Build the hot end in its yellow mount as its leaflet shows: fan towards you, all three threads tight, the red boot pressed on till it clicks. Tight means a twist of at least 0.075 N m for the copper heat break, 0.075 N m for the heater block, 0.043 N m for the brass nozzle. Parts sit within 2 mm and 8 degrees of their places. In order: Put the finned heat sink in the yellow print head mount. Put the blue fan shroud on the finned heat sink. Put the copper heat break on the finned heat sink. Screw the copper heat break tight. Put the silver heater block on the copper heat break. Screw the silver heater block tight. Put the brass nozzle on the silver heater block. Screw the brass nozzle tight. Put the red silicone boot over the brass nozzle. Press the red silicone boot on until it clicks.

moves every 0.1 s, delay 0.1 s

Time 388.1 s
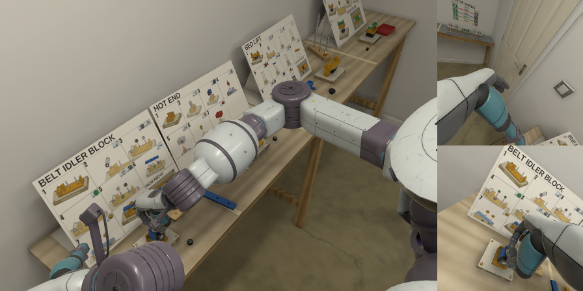C541 R452733431501600500424500565000t522551631i530563633m509556578e552670497 L427649338458562566574481564119t521514652i530370654m506370654e487698248

hold
hold
hold
Rt504507496i501495496m500499503
Rt502494500i499508501m500499507
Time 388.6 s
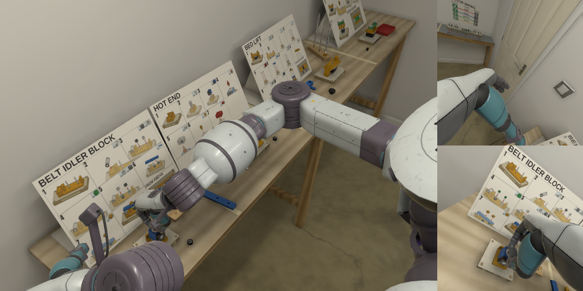C541 R451733431501600500424501565000t522551631i529563633m509556579e552670496 L427649338458562566574481564119t521514652i530370654m506370654e487698248

Rt501485502i498517502m500498510
Rt501485502i498517503m500500508
Rt501488502i498513502m500500507
Rt501496501i498508502m500500505
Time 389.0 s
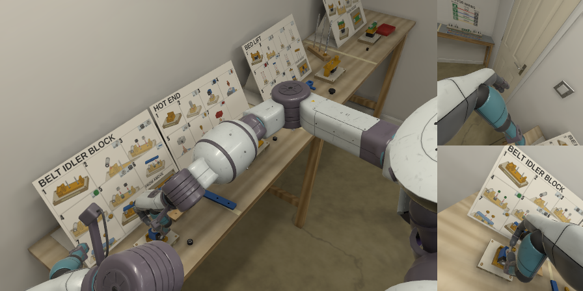C541 R451733431500600500424500565011t524536633i527579634m509555590e552670496 L427649338458562566574481564119t521514652i530370654m506370654e487698248

Rt501500500
Rt500501500i499500501
Rt500501500i500497500
R500499500t500501500
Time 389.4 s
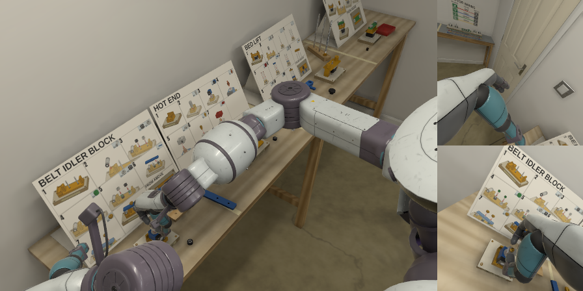C541 R451733431501600500424500565012t524536633i526582636m509554593e552671496 L427649339458562566574481564119t521514652i530370654m506370654e487698248

Ri500498499
Rt500501500
R500496501
R500493502
R499494502500500501500
